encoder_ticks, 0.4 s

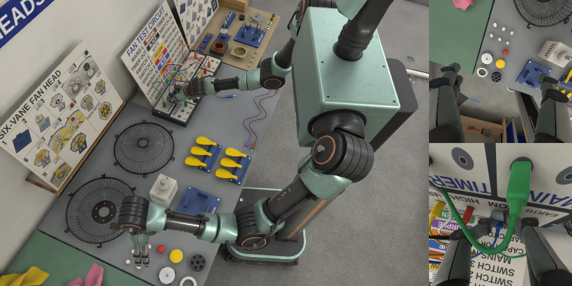R joints 6 9 62 -24 -33 -60, 556 -391 854, 59 -35 -73, 28 94 -22, 0, tips 0 -12 143, 12 -7 141, -12 10 148. L joints 25 17 88 16 -114 89, 530 342 1079, 0 0 -100, 0 -100 0, 126, tips 0 75 145, 12 -74 147, -12 -74 147. Torso joints 930. Base. Camera 356 581 2070, -1 -51 -86, -100 -5 5
2120,2146,2753,1774,1672,1362,0,0,-12,143,12,-7,141,-12,10,148,2335,2237,3051,2234,756,3065,126,0,75,145,12,-74,147,-12,-74,147,930,0,0,2048

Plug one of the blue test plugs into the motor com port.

2063,2148,2866,1805,1610,1333,1,0,-15,144,12,-4,141,-12,13,147,2330,2240,3062,2239,752,3069,126,0,75,145,12,-74,147,-12,-74,147,930,0,0,2048
